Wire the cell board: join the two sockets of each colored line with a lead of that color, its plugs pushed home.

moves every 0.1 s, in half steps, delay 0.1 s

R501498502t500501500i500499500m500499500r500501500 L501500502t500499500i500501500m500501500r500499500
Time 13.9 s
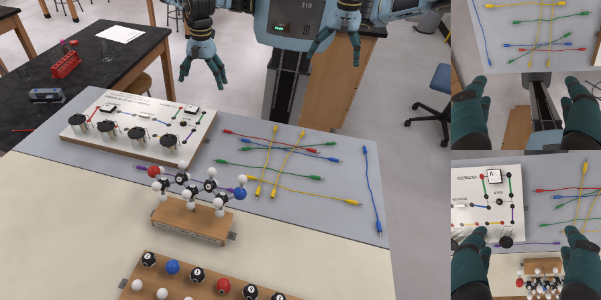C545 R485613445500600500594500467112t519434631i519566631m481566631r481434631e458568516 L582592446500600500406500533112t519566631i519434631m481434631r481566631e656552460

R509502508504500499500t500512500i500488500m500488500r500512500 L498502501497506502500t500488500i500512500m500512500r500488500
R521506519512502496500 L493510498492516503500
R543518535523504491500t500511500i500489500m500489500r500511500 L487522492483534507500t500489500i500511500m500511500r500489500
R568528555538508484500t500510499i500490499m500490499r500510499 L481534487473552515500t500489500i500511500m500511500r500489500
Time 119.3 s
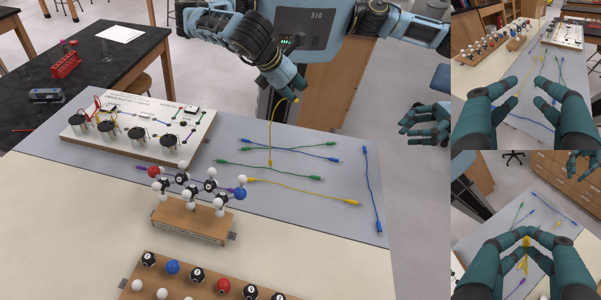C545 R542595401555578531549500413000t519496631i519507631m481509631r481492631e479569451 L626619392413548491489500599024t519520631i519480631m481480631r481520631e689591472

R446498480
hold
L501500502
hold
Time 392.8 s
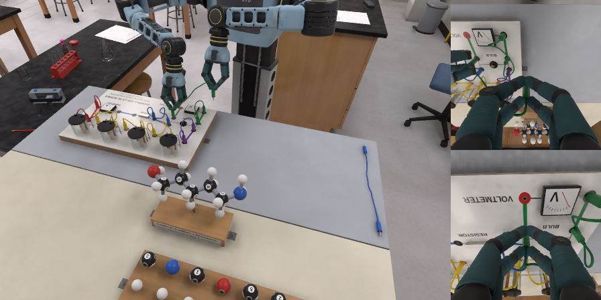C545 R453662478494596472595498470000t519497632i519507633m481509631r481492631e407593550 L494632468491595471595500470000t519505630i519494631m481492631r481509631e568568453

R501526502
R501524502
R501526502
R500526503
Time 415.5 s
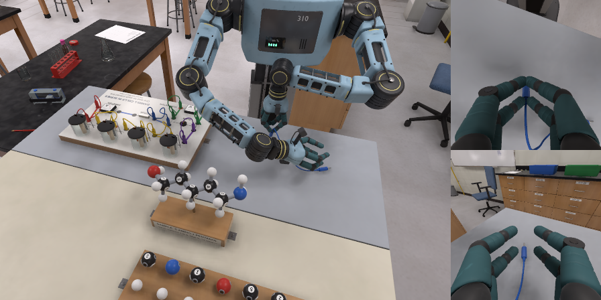C545 R580660408593531518519500402023t519480631i519520631m481520631r481480631e477620451 L546662448500600503600500499000t519505630i519495630m481492631r481509630e620612432

R501534502
hold
hold
hold
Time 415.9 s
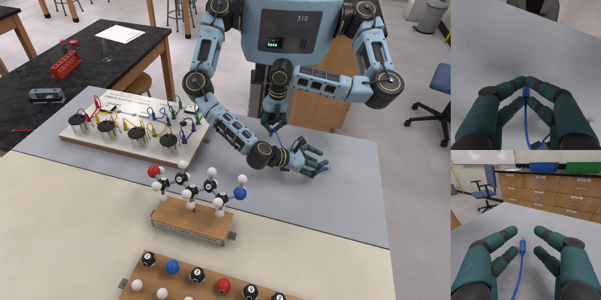C545 R581667408593531518519500402023t519480631i519520631m481520631r481480631e481624452 L546662448500600504600500499000t519505630i519495630m481492631r481509630e620612432

hold
R501498502
R502500503t500505500i500495500m500494500r500505500
R509506508
R515516517500498500500t500502499i500498499m500497499r500502499
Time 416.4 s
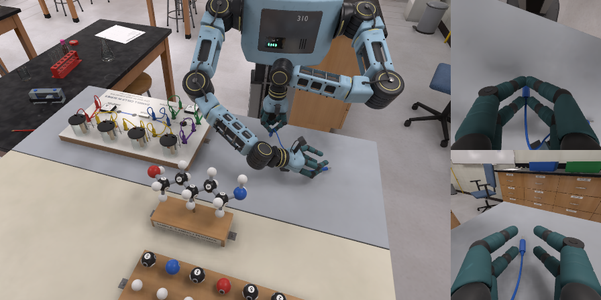C545 R581667408593531518519500402019t519482631i519518631m481518631r481482631e481624452 L546662448500600504600500499000t519505630i519495630m481492631r481509630e620612432

R516528518t500506498i500491497m500491497r500509497
R513536515t500501500i500499500m500499500r500502500
R507536510
R504530505
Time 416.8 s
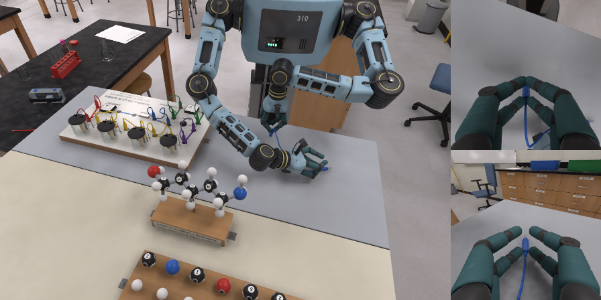C545 R583672410593531519520500402010t519486631i519513630m481513630r481487630e483626452 L546662448500600504600500499000t519505630i519495630m481492631r481509630e620612432

Ri500501501
hold
hold
Rt500505500i500495500m500495500r500505500
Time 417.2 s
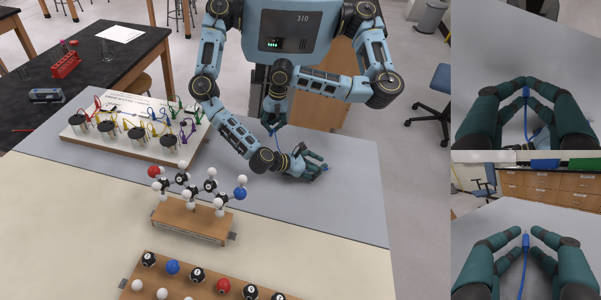C545 R583675410593531519520500402013t519486631i519515631m481514631r481486631e485627453 L546662448500600504600500499000t519505630i519495630m481492631r481509630e620612432

hold
Rt500505500i500495500m500495500r500505500
Rt500505500i500495500m500495500r500505500
Rt500505500i500495500m500494500r500505500
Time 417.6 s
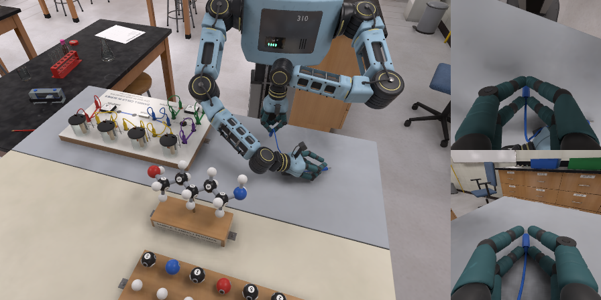C545 R583675410593531519520500402003t519491631i519510631m481511631r481490631e485627453 L546662448500600504600500499000t519505630i519495630m481492631r481509630e620612432

Rt500505500i500495500m500499500r500501500
Rt500504498i500494498m500492497r500508497
Rt500509496i500487494m500485493r500515493
Rt500513493i500480489m500478489r500522489
